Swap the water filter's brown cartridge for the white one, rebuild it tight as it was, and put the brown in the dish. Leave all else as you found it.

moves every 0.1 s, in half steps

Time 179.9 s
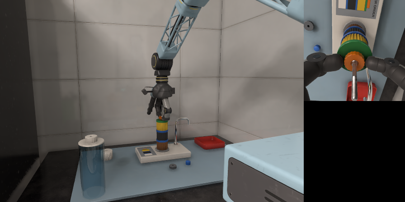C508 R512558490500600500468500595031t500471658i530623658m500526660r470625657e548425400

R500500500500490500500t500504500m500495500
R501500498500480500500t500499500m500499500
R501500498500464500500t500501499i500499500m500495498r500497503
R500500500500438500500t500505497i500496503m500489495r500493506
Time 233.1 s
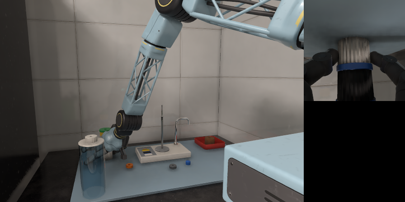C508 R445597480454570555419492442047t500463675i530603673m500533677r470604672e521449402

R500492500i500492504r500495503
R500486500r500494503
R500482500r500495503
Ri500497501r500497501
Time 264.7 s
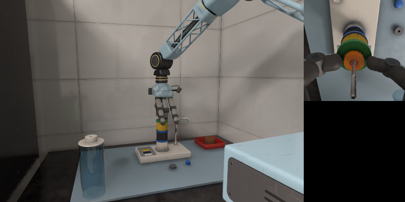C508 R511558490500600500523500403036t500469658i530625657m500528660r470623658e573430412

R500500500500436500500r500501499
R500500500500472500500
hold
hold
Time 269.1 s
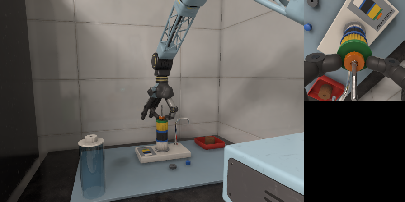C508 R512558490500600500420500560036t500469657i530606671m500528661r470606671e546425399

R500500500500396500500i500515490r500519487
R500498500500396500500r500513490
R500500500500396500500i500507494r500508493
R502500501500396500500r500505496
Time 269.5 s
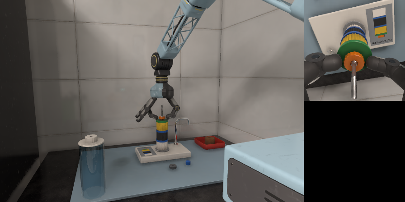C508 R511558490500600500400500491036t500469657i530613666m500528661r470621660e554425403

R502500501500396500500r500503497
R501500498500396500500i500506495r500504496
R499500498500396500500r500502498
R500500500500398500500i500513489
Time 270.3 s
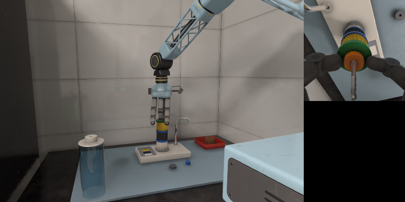C508 R512558490500600500497500400036t500469657i530623658m500528661r470625657e569428410

R502500501500402500500i500502498
R500498500500406500500
R500498500499436502500
R500500500499472502500
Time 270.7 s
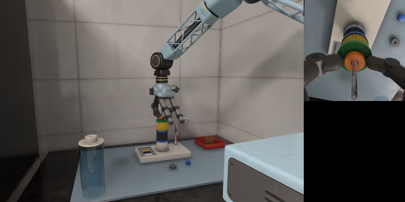C508 R512558490500600500549500413036t500469657i530623659m500528661r470625657e576431413

R501500498500496500500
hold
hold
R502500501500502500500t500503500i500502498m500496499
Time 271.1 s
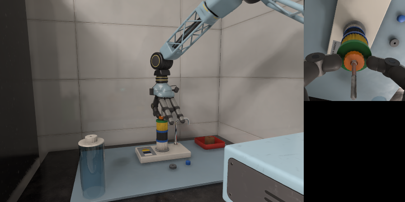C508 R512558490500600500549500413036t500469657i530623658m500528661r470625657e576431413

R500500500500504500500t500505500m500494499
R500500500500506500500
R500500500500510500500t500504500i500502498m500496500
R500500500500520500500t500499500m500498499
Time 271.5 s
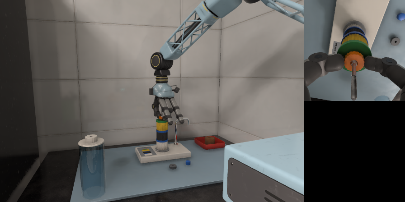C508 R512558490500600500546500411028t500473658i530622659m500524660r470625657e576431413

R500500500500536500500t500502499i500499500m500493497r500495504
R500500500500562500500t500506497i500496504m500488494r500493506
R500500500500588500500t500507496i500493506m500487494r500493506
R499500502500602500500t500509496i500493505m500486494r500492506
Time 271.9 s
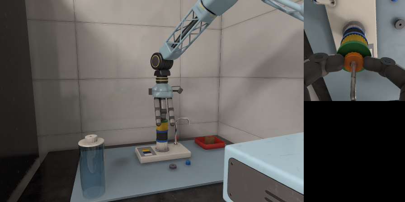C508 R512558490500600500507500400024t500474657i530617664m500522659r470619662e572429411

R499498502500604500500t500508497i500493505r500492506
R500498500500602500500i500493505r500492506
R500498500500604500500i500492505r500492505
R500498500500604500500r500492505
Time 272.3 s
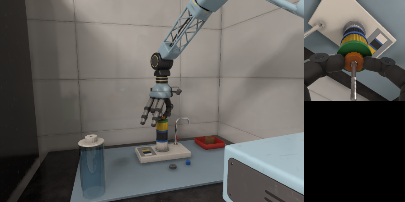C508 R511558490500600500432500427024t500474657i530607671m500522659r470608669e564427407

R500498500500604500500r500492505
R502500501500602500500i500496502r500492505
R502500501500602500500i500496502m500487495r500493504e453496481
R502500501500604500500t500507497i500496502m500488495r500496502
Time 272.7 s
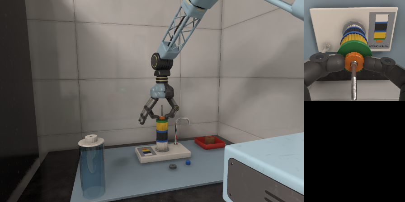C508 R511558490500600500401500490024t500475657i530602673m500522660r470600675e556425404

R502500501500604500500t500506497i500496502r500498501
R502500501500604500500i500496502r500498501
R502500501498604499500m500489495
R502500501498604499500i500497501
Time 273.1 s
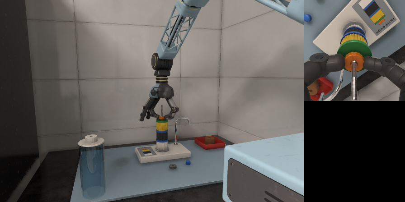C508 R511558490500600500419500559024t500475657i530598675m500522660r470598675e548425400

R502500501500602500500
R502500501501602498500t500506498i500498501r500499500
R502500501501604498500i500498501
R502500501500594500500
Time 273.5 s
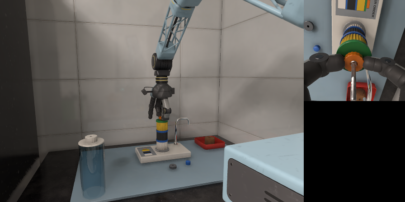C508 R511558490500600500478500598024t500474657i530595676m500522659r470596676e539426397

R502498499500560500500r500498501
hold
hold
hold
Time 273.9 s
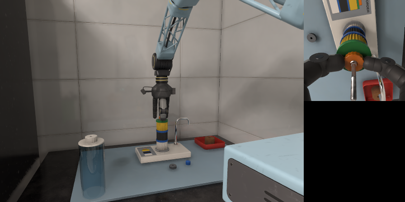C508 R512558490500600500496500600024t500474658i530595676m500522660r470595677e537426396

R500500500500496500500t500504498m500492497
Rt500501499m500498499
R502500499500494500500t500499500m500501500
R502500499500490500500
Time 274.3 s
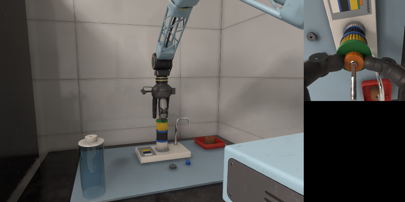C508 R512558490500600500493500600027t500473658i530595676m500523660r470595677e537426396

R500500500500478500500t500499500
R500500500499462502500t500499500m500501500
R500500500499436502500t500496500m500503500
R501500498500412500500t500495500m500504500
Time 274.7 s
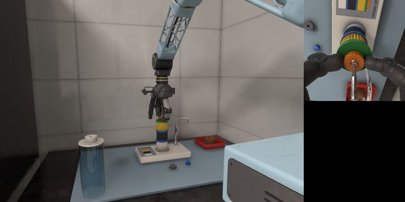C508 R512558490500600500461500592031t500471658i530595676m500526660r470595677e540426397

R501500498500400500500t500495500m500504500
R498500499500396500500t500498500m500502500e533496515
R500498500500396500500i500514493r500514493
R498500499500396500500t500501500i500519490r500520488
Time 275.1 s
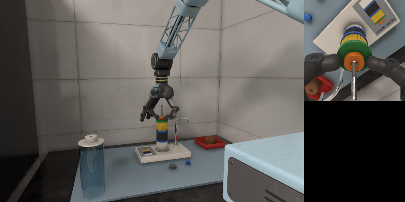C508 R511558490500600500410500543037t500468657i530602674m500528660r470601674e547425400

R500500500500398500500i500518489r500521487
R502500501500398500500i500512491r500517488
R500500500500396500500i500510492r500511491
R501500498500396500500i500510492r500507494
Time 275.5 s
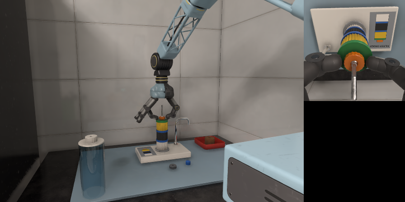C508 R511558490500600500404500472036t500469657i530618662m500528660r470620661e555425404

R500500500498398499500i500508494r500504496
R500498500498398499500r500503497
R500500500499396502500r500504496
R500500500499396502500r500503497
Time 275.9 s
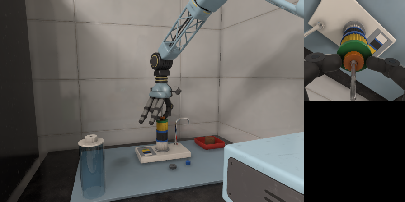C508 R511558490500600500447500415036t500469657i530623658m500528660r470620661e564427408

R502500499500398500500i500502498r500503497
R500500500500398500500i500502498
R499500498500398500500
R500498500500398500500r500503497
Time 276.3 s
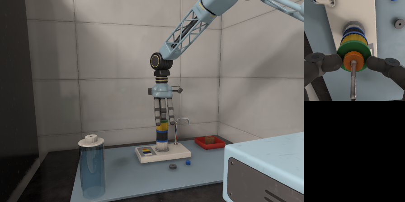C508 R512558490501600500515500401036t500469657i530623659m500528660r470618662e572429411

R500500500500406500500r500503497
R500500500499440502500r500503497
Ri500503497r500503497
R500498500500498500500r500504496
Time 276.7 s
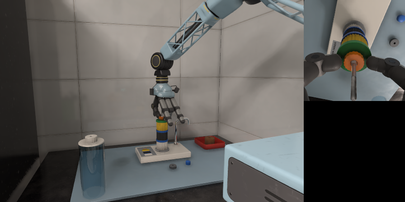C508 R512558490500600500549500413036t500469657i530623659m500528660r470616664e577432413

Rr500505496
Rr500506495
Rt500504501i500502498m500496500r500509492
R500500500500502500500t500505501m500495500
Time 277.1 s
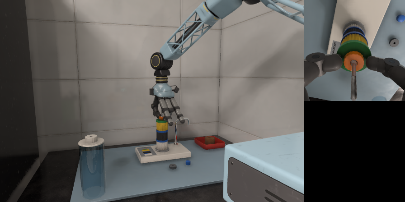C508 R512558490500600500549500413033t500470658i530622659m500527660r470619662e577432413

R498500499500504500500m500495500
R500500500500506500500t500504500m500496500
R500500500500514500500t500500499m500497499r500504496e489494493
R500500500500526500500t500503497i500499500m500491496r500501499
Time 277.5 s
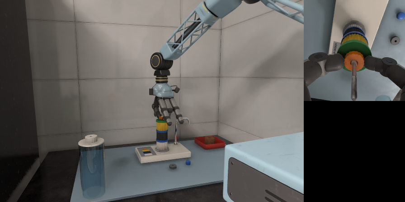C508 R511558490500600500542500409029t500472658i530621660m500524660r470620661e576431413

R500500500500550500500t500507496i500496504m500486493r500497503
R500500500500576500500i500493506r500494505
R500498500500596500500t500509497i500493505m500485494r500493505
R500498500500602500500i500493505r500493505
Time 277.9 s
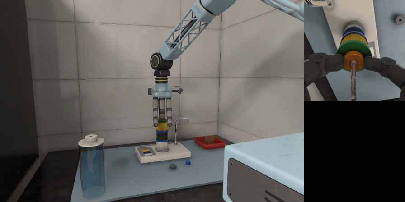C508 R511558490500600500498500400026t500473657i530614666m500523659r470615666e570429410

R502498501500604500500i500493505r500494504
R502500501500604500500i500493504r500494504
R502500501500602500500m500486493r500494504
R502500501500602500500
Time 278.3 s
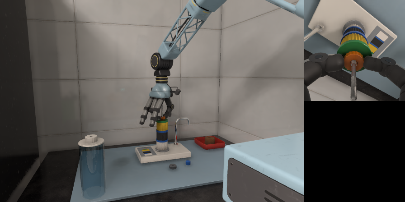C508 R511558490500600500427500432026t500473658i530605672m500523660r470606671e563427407

R502500499500602500500i500495503r500496502
R501500498501604498500i500493503r500498501
R502500499500602500500
R502500499500602500500i500496502r500497501
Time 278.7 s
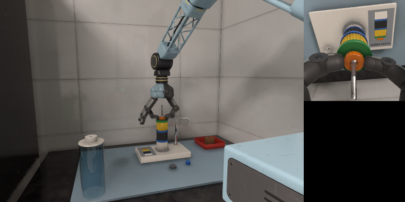C508 R511558490500600500400500497026t500474658i530598675m500523660r470604673e555425404

R502500499500602500500i500496502
R501500498498604499500
R501500498500604500500r500496502
R501500498500602500500r500495502e452502479
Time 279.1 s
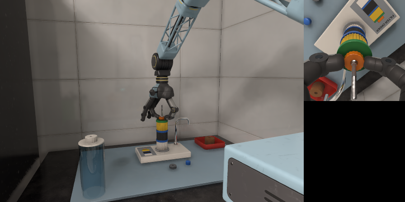C508 R512558490500600500423500564026t500474658i530595676m500523660r470599674e548425400

R501500498500602500500
R501500498500602500500
R501500498500602500500
R501500498501578498500
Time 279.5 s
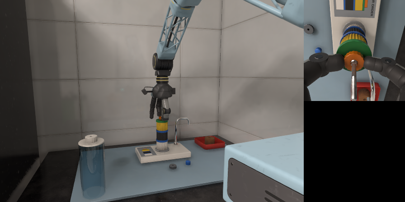C508 R512558490499600500483500599026t500474658i530595676m500523660r470595676e539426396

R498500499501540498500
hold
hold
Rr500499500
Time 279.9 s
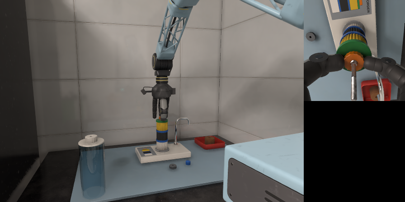C508 R512558490500600501493500600026t500474658i530595676m500523660r470595676e536426396

R498498499500496500500t500504498m500493497
Rt500499500m500499500r500501500
R500500500500494500500m500501500r500501500
R501500498500490500500t500499500
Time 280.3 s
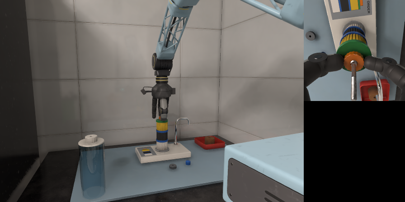C508 R512558490500600501490499600029t500472658i530595676m500524660r470596676e537426396

R501500498498480499500t500499500m500501500
R500500500498464499500t500498500m500501500
R500500500500436500500t500496500m500503499
R500500500500412500500t500497500m500504499
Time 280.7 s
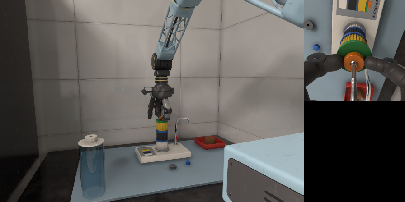C508 R511558490500600500459500591033t500470658i530595676m500526660r470596676e539426397

R502498501500400500500i500502499m500504500r500502499
R500500500499398502500i500515492m500502500r500515492
R500500500499398502500i500519489r500519489
R501500498500398500500i500519488r500519488
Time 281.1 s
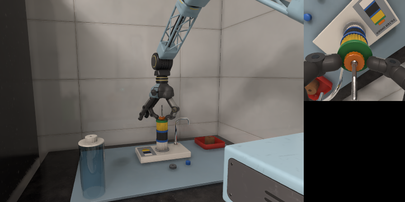C508 R511558490500600500413500550037t500469658i530606671m500529660r470607670e548425401

R500500500500398500500i500516489r500515489
R500500500500396500500i500512491r500511491
R502500501500396500500i500508494r500507494
R500500500500398500500r500504497
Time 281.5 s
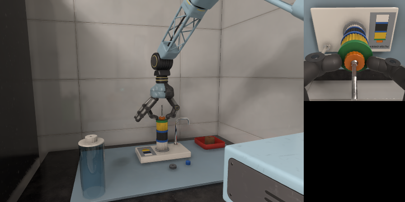C508 R512558490500600500404500471037t500469658i530624658m500529660r470623658e556425404

R500500500500398500500i500501499r500502498
R500500500500398500500e533506515
R501498498500398500500i500502498
R499498498500398500500
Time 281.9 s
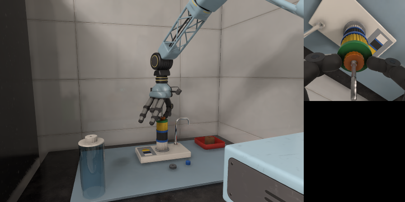C508 R511558490500600500447500415037t500469658i530623659m500529660r470624657e563427407

R500500500500398500500
R501502502500398500500i500503497
R500500500498398499500
R499500498498398499500
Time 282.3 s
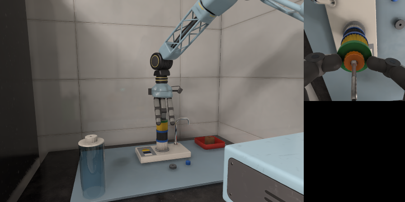C508 R512558490501600500516500401037t500469658i530622659m500529660r470624657e571429411

R500498500499408502500
R500500500499442502500
R500500500
R498500499500498500500
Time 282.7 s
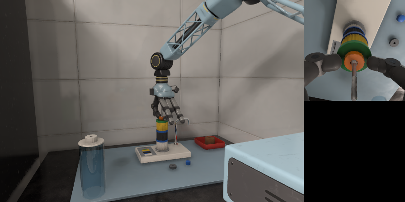C508 R511558490500600500549500413037t500469658i530622659m500529660r470624657e576432413

hold
Ri500502498
Rt500504500m500497500
R500500500500502500500t500508500m500493500
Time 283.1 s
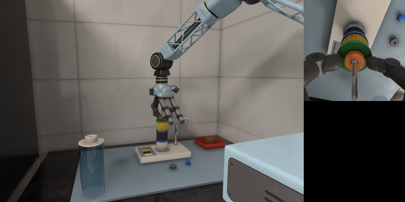C508 R511558490500600500549500413034t500470658i530621660m500528660r470624657e576432413

R501500498500504500500t500511500i500503497m500490500
R500500500500506500500t500502499i500503497m500496499r500500501
R500500500500516500500t500508495i500500499m500485492r500498503
R501500498500528500500t500516490i500497502m500472482r500493506
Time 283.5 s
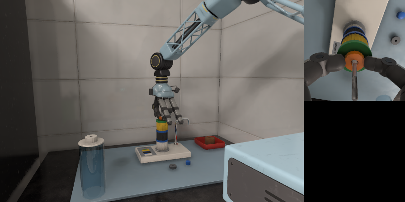C508 R511558490500600500544500410025t500474658i530620661m500523660r470625657e576431413

R502498501500552500500t500521487i500494505m500467477r500493506
R502498501500576500500t500520488i500495504r500492506
R500498500500594500500t500523488i500496503m500466478r500492506
R502496501500600500500t500522488i500496503r500492506
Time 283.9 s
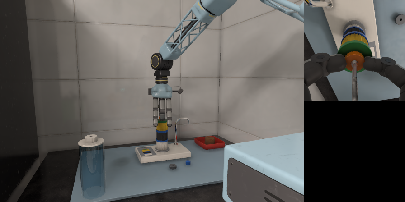C508 R511558490500600500489500401022t500476657i530612668m500522658r470614666e571429411

R501496498501600498500r500492505
R501496498501600498500i500497502r500492505
R501498498500600500500r500492505
R502498499500600500500r500492505
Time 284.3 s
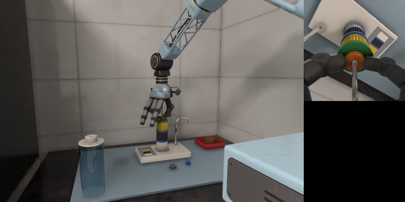C508 R511558490500600500427500431022t500476657i530608670m500522659r470605672e563427407

R502498499500592500500r500492504
R501498498500580500500i500499500
R501496498500568500500
R501496498500562500500i500498501r500496502e467494485
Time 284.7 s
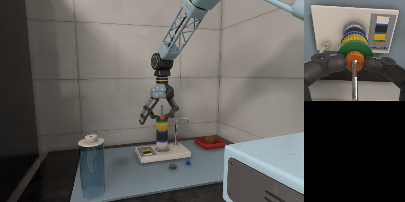C508 R512558490500600499402500479022t500477657i530607671m500522659r470598675e557426405

R501498498501556498500i500495503
R501498498501550498500i500494503r500497501
R501498498500542500500
R501498498500536500500
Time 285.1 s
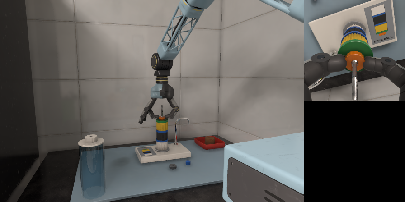C508 R512558490500600500401500512022t500477657i530601674m500522659r470594676e552425403

R501498498500532500500i500496502
R500498500500532500500
R500498500500532500500i500495502
R500498500500532500500
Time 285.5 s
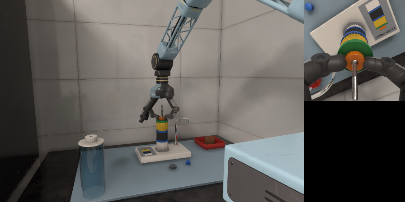C508 R512558490500600499406500534022t500477657i530596676m500522659r470594676e550425402

R500498500501532498500
R500496500500532500500
R500498500500532500500
R500498500502532501500
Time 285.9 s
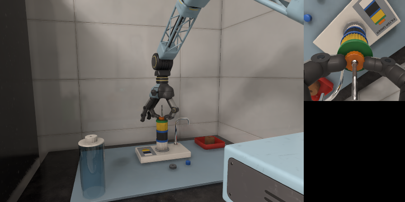C508 R512558490500600499415500553022t500476657i530595676m500522659r470594676e548425401

R500498500501528498500
R500498500500520500500
R500498500500514500500
R500496500500512500500
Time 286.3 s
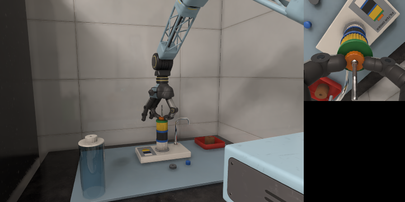C508 R512558490500600500423500564022t500476657i530595676m500522659r470594676e546425400

R500498500500512500500
R500498500500512500500
R500498500500512500500
R500498500500512500500
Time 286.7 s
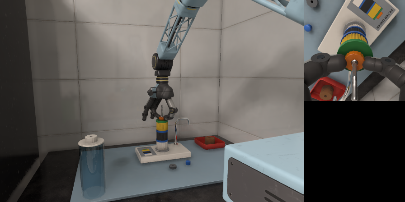C508 R512558490500600500427500569022t500476657i530595676m500522659r470594676e545425400

R500498500500512500500
R498498499500512500500
R500500500500496500500
hold
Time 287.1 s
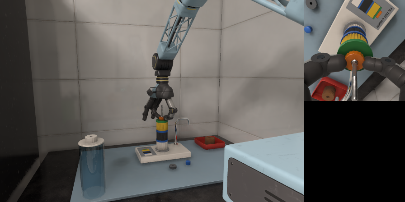C508 R512558490499600500428500569022t500476657i530595676m500522659r470594676e545425399

hold
hold
hold
R500500500500504500500t500512495m500480491
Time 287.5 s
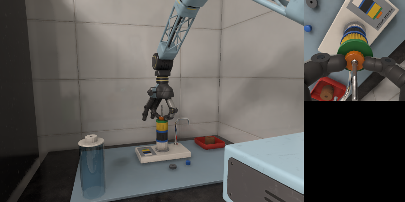C508 R512558490499600500428500569022t500476657i530595676m500522659r470594676e545425400

Rt500499500m500499500
hold
Rm500500499
Rt500500499m500500499
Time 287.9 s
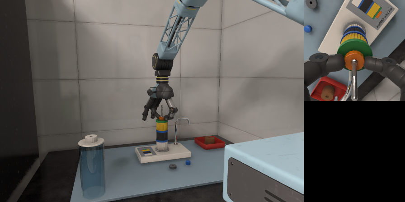C508 R512558490499600500428500570026t500474657i530595676m500524659r470594676e545425399

Rt500499500
Rt500495500i500502499m500504500r500502499
R500496500t500490501i500515492m500509500r500515492
R500482500t500487502i500520489m500514502r500520489
